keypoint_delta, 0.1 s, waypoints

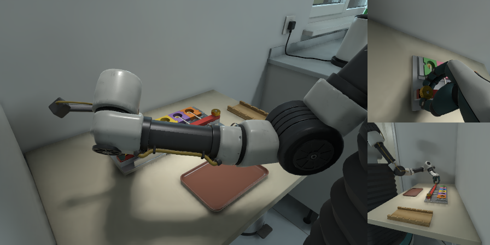R -144 368 457, -1 100 -1, -21 0 98, 23, tips 15 27 125, 24 65 125, 7 65 125, -10 41 59, -21 41 54. Base. Camera 425, 1 53 85, 100 -2 0

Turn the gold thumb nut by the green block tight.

R499499499483500516520500486t502509499i499497499m500496499r501500500l500500500 B500500500
